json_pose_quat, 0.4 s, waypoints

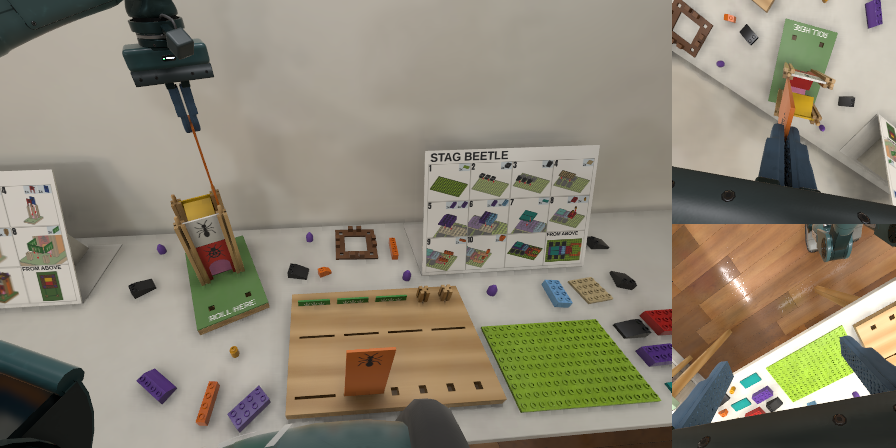R 271 -388 281, 1 1 -100, 0 100 1, 110. L 525 401 376, 0 0 -100, -68 74 0, 3. Base. Camera 110 23 583, 72 20 -66, 27 -96 0
{"right": {"position": [0.271, -0.388, 0.281], "rotation": [0.005, -0.001, 1.000, 0.003], "gripper": 0.110}, "left": {"position": [0.525, 0.401, 0.376], "rotation": [0.002, -0.364, 0.931, -0.002], "gripper": 0.003}, "base": [0.000, 0.000, 0.000]}

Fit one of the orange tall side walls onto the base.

{"right": {"position": [0.271, -0.388, 0.282]}, "left": {"position": [0.525, 0.400, 0.260], "gripper": 0.000}}
